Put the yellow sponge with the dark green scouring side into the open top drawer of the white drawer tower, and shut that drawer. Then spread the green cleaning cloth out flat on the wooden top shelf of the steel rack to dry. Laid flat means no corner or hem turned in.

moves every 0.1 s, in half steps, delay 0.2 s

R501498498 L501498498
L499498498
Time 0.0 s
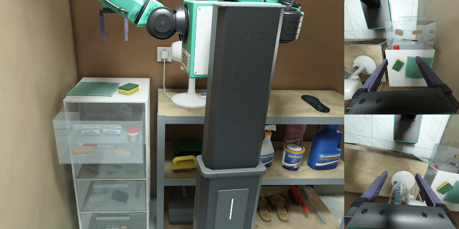C523 R542559561500600500401500487080e610515546 L441547553500600500401500487080e437490478

L491498498502498499500
L477496500506498498500
L459496503512496499500
L440498502514494498500e481538482
L427504499515494496500e477550484
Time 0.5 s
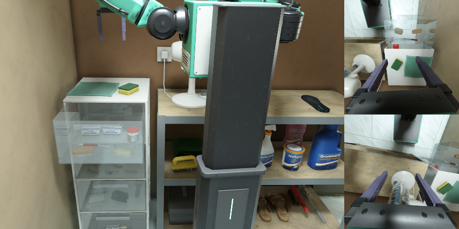C523 R542559561500600500401500487080e610515546 L434547554501600506401502485080e435493477

R501500498 L418514498515494496500e477560484
L414528497516492498500e478572487
L414544497514492496500e481582493
L422562496513496494500e484590502
L435582499509500495500e494598510
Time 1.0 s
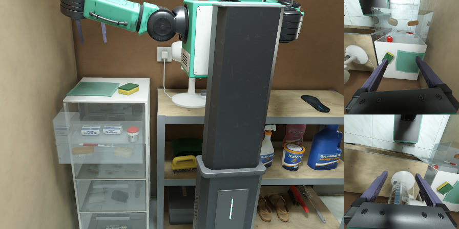C523 R542559561500600500401500487080e610515546 L414553554506598518402509480080e429511473

L457598508505504496500e501602525
L481610520501508496500e510600543
L508612535497514497500e520596559
L532610549495520497500e532588572
L556600561494528500500e543576580
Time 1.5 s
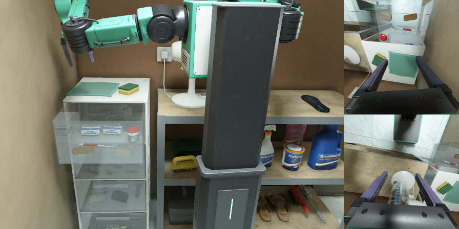C523 R541559561500600500401500487080e611515546 L404579559513597521402517486080e430537481

L575584569493534504500e549560586
L587564574494536508500e555548587
R503498497 L593544576494538510500e561534587
L593526574495538514500e562518583
L589510569496538516500e559506573
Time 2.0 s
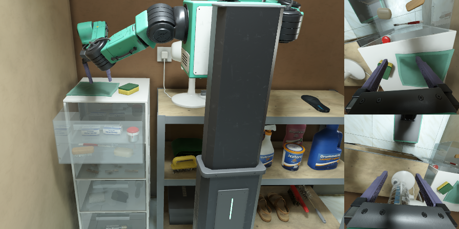C523 R542559561500600500401500487080e611515546 L426601579515598509403513519080e443552503

L580498559498534515500e555500564
L570490549499530513500e550496553
L556486538499524513500e543492542
L543486528501518510500e531492531
L528490517500512506500e524492520
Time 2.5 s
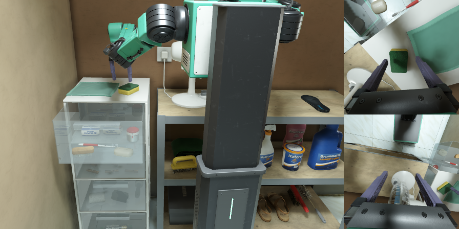C523 R542559561500600500401500487080e610515546 L443600593505600504410503543080e457552518

L514494506
hold
L501498498502500499500
hold
hold
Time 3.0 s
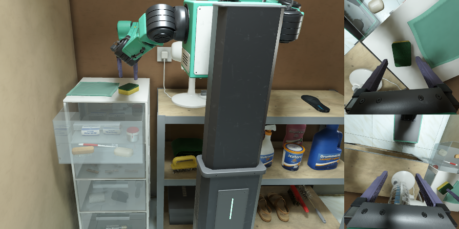C523 R542559561500600500401500487080e611515546 L447599595503600504412500548080e460551521

L500528500
L501560502
L499574504
L499566504
L501538502
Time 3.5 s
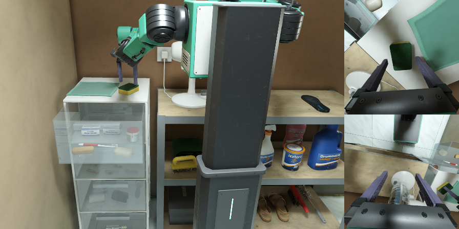C523 R542559561500600500401500487080e611515546 L447610596503600504412501548080e462553521

L501512498
L501498496501500502500
L501496496501500502497
hold
hold
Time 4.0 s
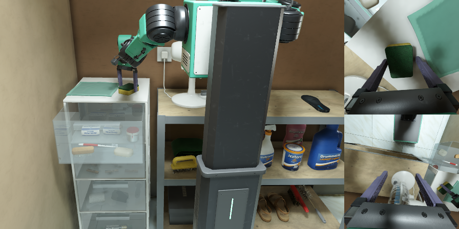C523 R542559561500600500401500487080e611515546 L446615597502600504412500548080e463553522

L501498498500500500497
hold
L503498495500500500497
hold
L501498496500500500497
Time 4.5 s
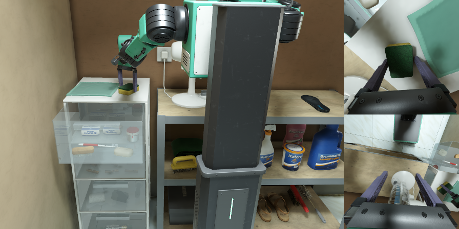C523 R542559561500600500401500487080e611515546 L447615597502600504412500548071e463553522

hold
L501496498500500500497
hold
L501498498500500500497
hold
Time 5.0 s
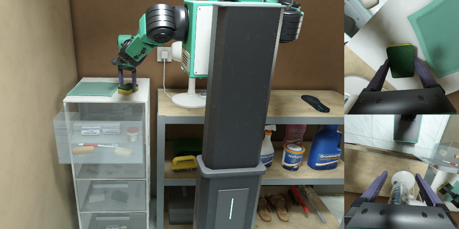C523 R542559561500600500401500487080e611515546 L446615597502600504412500548065e463553522

L503498497502500499497
hold
L501498496500500500497
hold
L501498498500500500497
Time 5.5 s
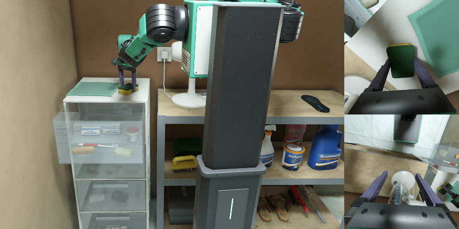C523 R542559561500600500401500487080e611515546 L446615597503600504412500548058e463553522

hold
L503498495500500500497
hold
L501498496500500500497
hold
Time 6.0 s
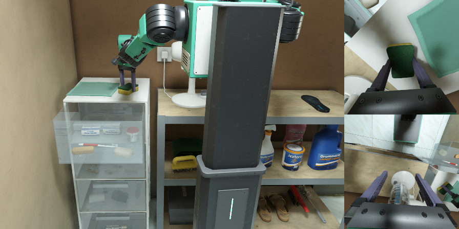C523 R542559561500600500401500487080e610515546 L446615597503600504412500548055e463553522

L501498498500500500497
hold
L501498498500500500497
hold
L503498495500500500497
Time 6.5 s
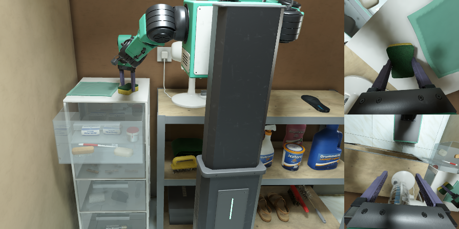C523 R542559561500600500401500487080e610515546 L446615597503600504412500548050e464553522

hold
L501498496500500500497
hold
L501498498501500502497
hold
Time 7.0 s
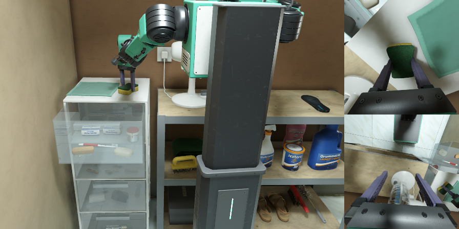C523 R542559561500600500401500487080e610515546 L446615597503600504412500548048e463553522

L503498497500500500497
hold
L501498496
L501498496502500499497
hold
L501498498500500500497
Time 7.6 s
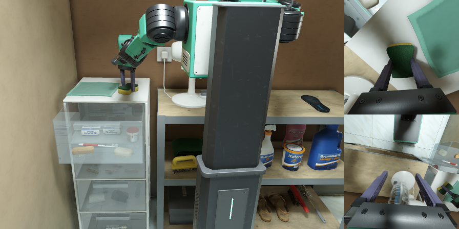C523 R542559561500600500401500487080e610515546 L446615597502600504412500548045e463553522

hold
L501498498500500500497
hold
L501498496500500500497
L503498495
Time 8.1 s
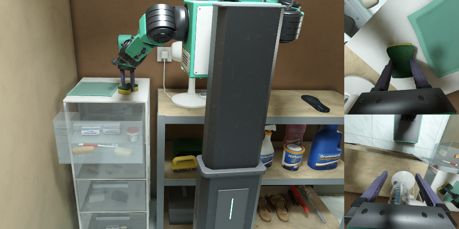C523 R542559561500600500401500487080e610515546 L446615597503600504412500548042e463553522

L504496493500500500497
hold
L501498496500500500497
L501498498
L503498497500500500497
L504482491500504500500
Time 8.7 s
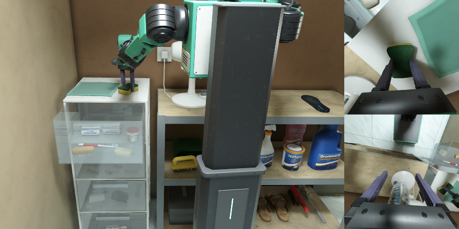C523 R542559561500600500401500487080e610515546 L446615596503600504412500548041e463553521

L506448476500510500497
L510438452501524502500
L514462422501544502497
L518490400499558502500
L520504391499564502497
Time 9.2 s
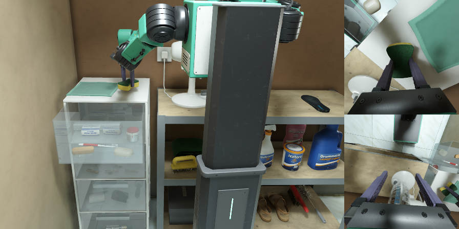C523 R542559561500600500401500487080e611515546 L448606590502600505419499559039e456559511

L520508391499564502500e445508399
L520510391497564503497e439482399
L520514393497564503500
L519520395497566503500
L517538412499556502497
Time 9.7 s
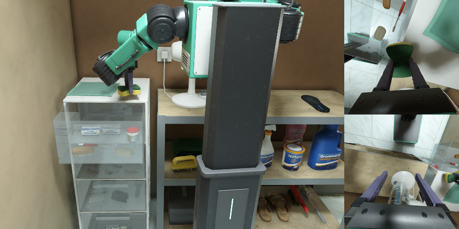C523 R542559561500600500401500487080e610515546 L452607562500600504464496593038e442560484

L513568442502534499500
L509592473504514499500
L502602493
L503604503504500501500
L502604506506500500500
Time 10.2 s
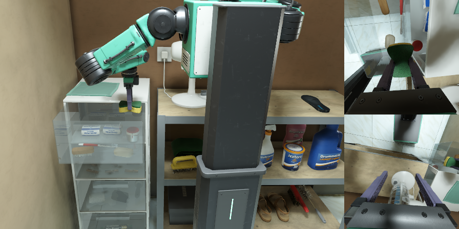C523 R542559561500600500401500487080e610515546 L455627547500600505497495600038e440558471

L501602504506500500500
L502598506
L502592506
L502586506
L502576506
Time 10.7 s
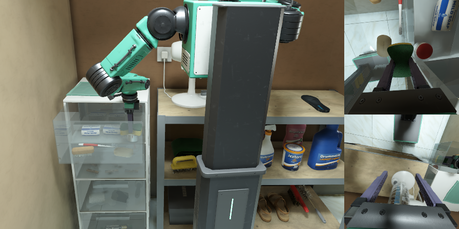C523 R542559561500600500401500487080e610515546 L455654548500600508497492600038e448568474

L501560504
L501540502502500501536
hold
L499502498
hold
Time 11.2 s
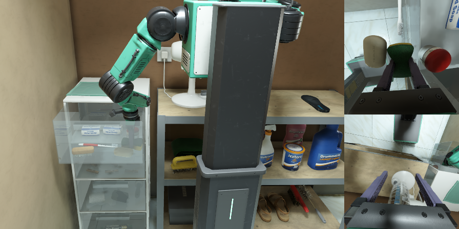C523 R542559561500600500401500487080e610515546 L455668549500600509497491600056e454573479

hold
hold
hold
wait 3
L501498502
hold
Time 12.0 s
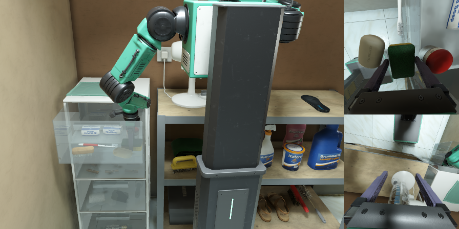C523 R542559561500600500401500487080e610515546 L455668549500600509497491600074e454573479

hold
hold
L501452496
L502408491
L501388487e459466466
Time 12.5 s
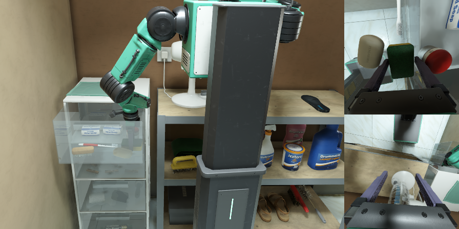C523 R542559561500600500401500487080e610515546 L455662550500600509497491600074e453572478

L501388487498500501482
L501388489496500499500
L501388489494500500462
L499388488492500500500
L496390485492496500483
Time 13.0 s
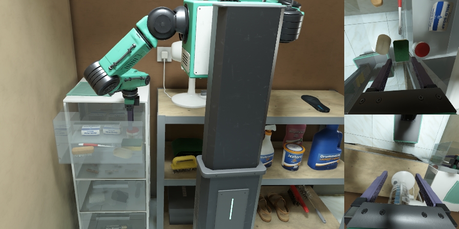C523 R542559561500600500401500487080e610515546 L455636547500600508497492600036e442561471

L482404472493484498500e475460484
L465424456493468498481e480464466
L448452438494450500500e496480447
L434474427496436499500e517502433
L430488418496428499500e536518426
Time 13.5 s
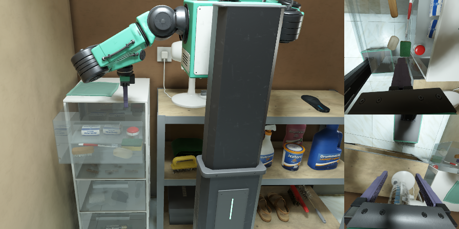C523 R542559561500600500401500487080e610515546 L448614539499600503475497597000e437552463

L430492411496426501500
L437496405494426502500
L443498399494426502500
L451500395494426502500
L459504395494430502500
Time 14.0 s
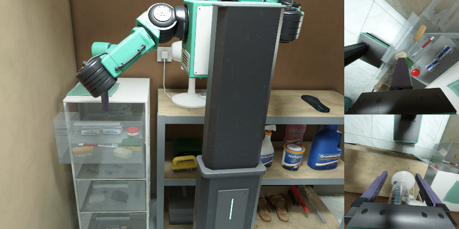C523 R542559561500600500401500487080e610515546 L431612516500600500421500561000e450558444

L466526414496440501500
L475554440496454501500
L485582475496474501500
L494592502
L498560507
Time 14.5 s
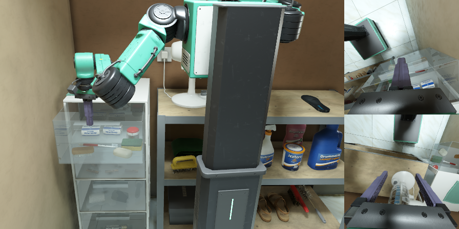C523 R542559561500600500401500487080e610515546 L422626498501600497402502518000e461562437

L501520502
hold
L503498497501500502500
hold
hold
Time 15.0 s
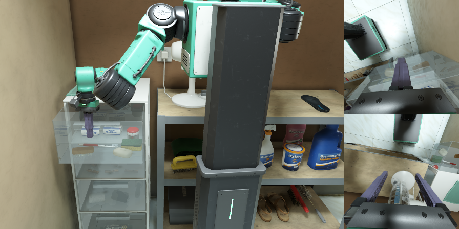C523 R542559561500600500401500487080e610515546 L422631499500600497402501518000e460563438

L501498525
L500498552
L498498575
L498498592
L498500606502500499500
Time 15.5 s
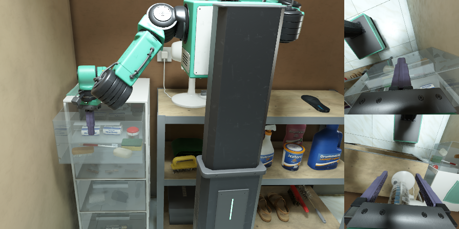C523 R542559561500600500401500487080e610515546 L422631511500600496402501518000e456565445

L497498609
L499498608
L498498604
L499498596
L498498583
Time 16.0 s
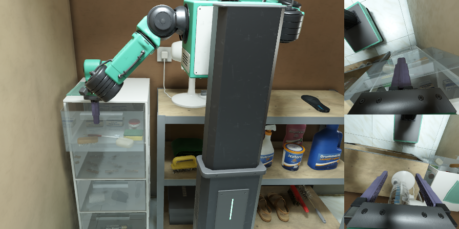C523 R542559561500600500401500487080e610515546 L421631536500600496402501518000e447566469

L500498568
L500498554
L501498541
L502498529
L502498514
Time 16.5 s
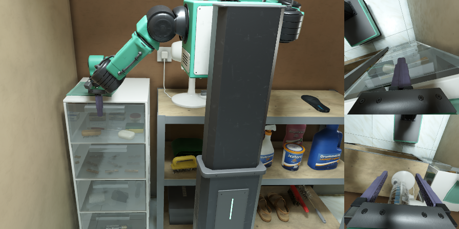C523 R542559561500600500401500487080e610515546 L420631553500600497402501518000e447566486

hold
L502498499
hold
L501490498500500500513
L502454493
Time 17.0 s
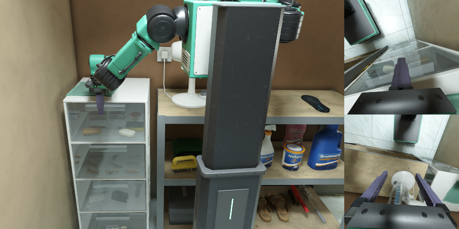C523 R542559561500600500401500487080e610515546 L420631555500600497402501518000e448565488

L503414489501500502528
L501402502505494503500
L499412525511486503513
L497440559522472504500
L495466586533460506513
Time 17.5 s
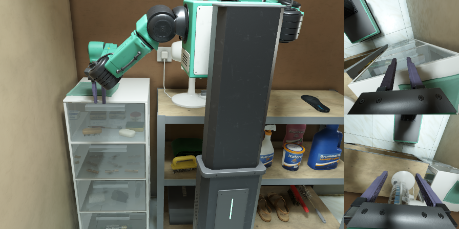C523 R542559561500600500401500487080e610515546 L420613557499600501401499513041e445563486

L493482602538452508500
L492486608538452510513
L491488610540452510500
L491488610540452510513
L489486611540452510500
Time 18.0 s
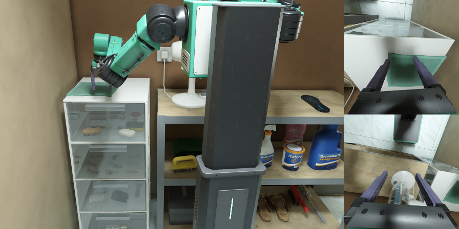C523 R542559561500600500401500487080e610515546 L417608586484593532406495467079e451565497

L489486603538456510500
L495490564525472508500
L500494523
hold
hold
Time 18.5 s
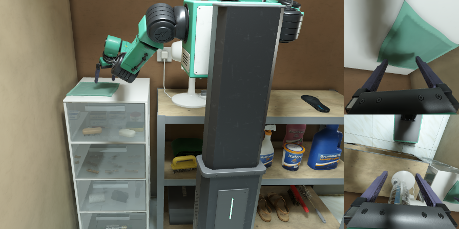C523 R542559561500600500401500487080e610515546 L416606604469584544418500443080e458564507

hold
hold
L499520498
L499538496
L499546496
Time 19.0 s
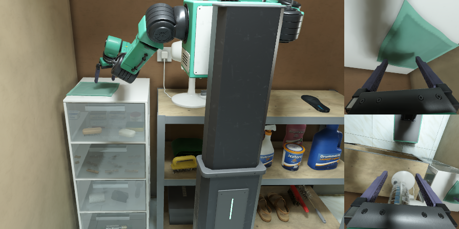C523 R542559561500600500401500487080e610515546 L415609604469584545418500443080e459565507

L499544496
L501528496
hold
hold
L501502498
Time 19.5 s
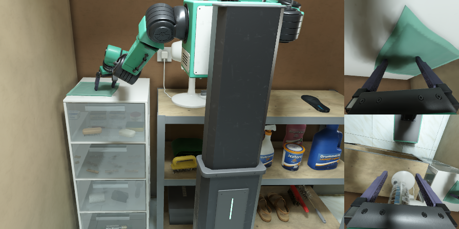C523 R542559561500600500401500487080e610515546 L415616603469584545418500443080e460566507

R497500497501504502495 L505502496
R475510486496526507500 L523502492495500497500
R454520475491548513490 L544504488490500494500
R442526468488558516500 L556504485488500493500
R439526467488560516496 L562504483487500491500
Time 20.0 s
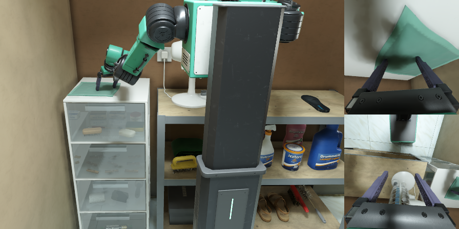C523 R535562558493600497401494511070e609516547 L420616602471586542418500443080e461567507

R440526469488560516500 L562504483487500491500
R442526468490562517495 L562504483487500491500
R442524468490562517500 L562504483487500491500
R442524468488560518495 L562504483487502491500
R440524471488560518500 L560504484487502491500
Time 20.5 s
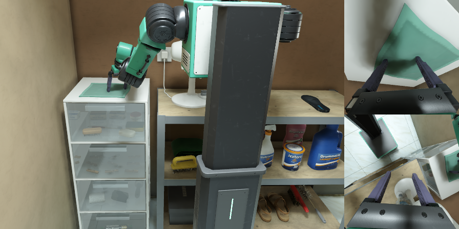C523 R520569551478597495420485558061e604522548 L434616599476591534418500443080e465569507

R441524473488562518495 L560504484487500491500
R443524472488562518500 L562504483487500491500
R443522472490560517495 L564504483487500491500
R443522472490560517500 L563504481487500491500
R448520475490558515500 L555504483487502491500
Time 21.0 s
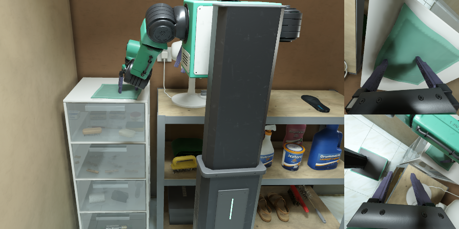C523 R503576543461592503471485595046e598527549 L451616594484596524418500443080e470571508

R467512484492538510500 L536504488
hold
L505502496498500499500
hold
hold
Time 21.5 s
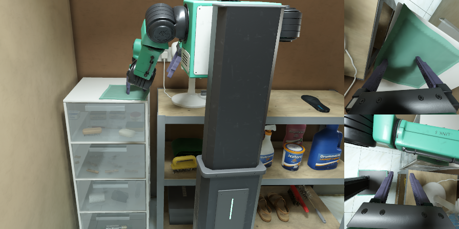C523 R497578540457590508494488599046e593528550 L456616593487597520417500444080e473571509

hold
hold
hold
R503498497
hold
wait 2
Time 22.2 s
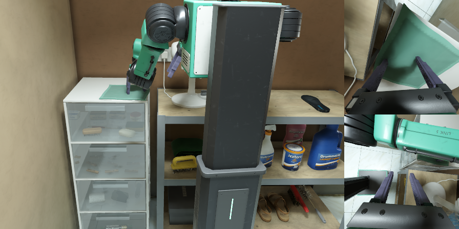C523 R497578540457590508494488599046e593528550 L457616593487597519417500444080e473571509

R479518520501506502500 L492474494500512500496
R457534539499514502500 L480448489502528499490
R452540544497518503500 L464454483504550499494
R456538543497522505500 L457478479505566496497
R460536542498524507500 L452490476505572496500
R460534544498522507500 L452492476506574498489
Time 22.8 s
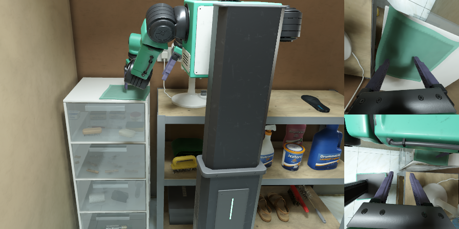C523 R489585548456589511504490599046e586532549 L451609591493597524405501468072e465570505

R462536544498522507500 L452494476506574498500
R463536545496524507500 L451496474506574498495
R463536545496524509500 L453494473506574498500
R460534544498522509500 L453494473508574498495
R462534544498522507500 L453494471508574498500
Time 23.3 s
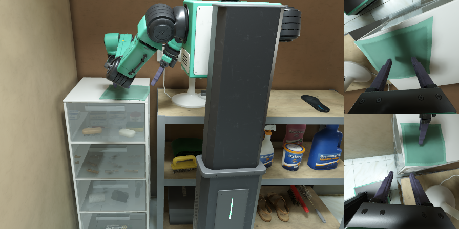C523 R478595560455587517525494597046e577538547 L438608585513595527406503535056e452564499

R462534544498524507500 L450494470506574498495
R460534544498524507500 L450494470506574500500
R464532543498522507500 L455494471506570500500
R480520526 L472494481504544501500
R496506507
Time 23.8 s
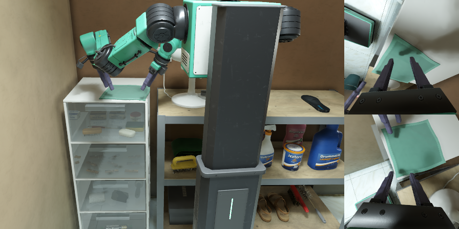C523 R467605572454586524545499590046e563542541 L424607578531594517449501586046e445552505

R502498499501502502500
R503496497
L503498497500500500500
hold
hold
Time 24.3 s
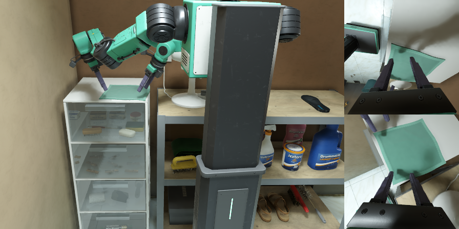C523 R466606575454585525548500588046e562542540 L422607576533593514460500592046e445551506

L503498497
hold
R505496496
R505496496
hold
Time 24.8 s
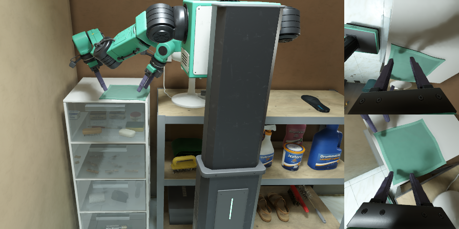C523 R465606575454585525548500588046e562542540 L422607576533593514460500592046e445551506

hold
R503516495 L505516495
R500536494 L504536493
R500546494 L506544492
R500540494500500500488 L505540495501500502488
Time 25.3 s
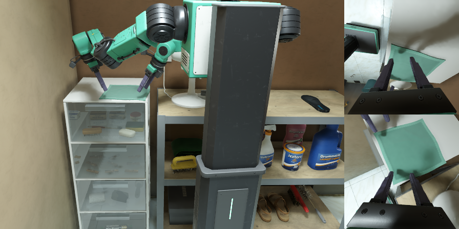C523 R466610574454585525548500588046e561544539 L422611576533593514460500592046e445551506

R501524496 L505524495
R499506496501500502477 L507506496500500500477
R499502498 L509504495
R498502501500500500490 L506504498500500500490
R498502501499500498490 L506504498500500500490
